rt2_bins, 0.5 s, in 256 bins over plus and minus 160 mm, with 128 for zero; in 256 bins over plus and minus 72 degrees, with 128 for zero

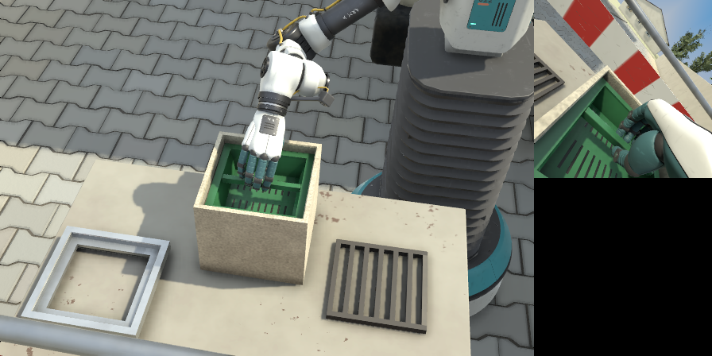R 549 -442 177, 23 -16 -96, 97 6 22, 12, tips 16 34 124, 21 62 125, 4 62 125, -12 62 121, -28 59 109. Base. Camera 1464 -278 1145, -69 -12 -72, -17 99 0

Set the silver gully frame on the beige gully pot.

0 128 127 158 128 128 128 77 127 107 128 128 147 128 128 147 128 128 146 128 128 149 128 128 128 128
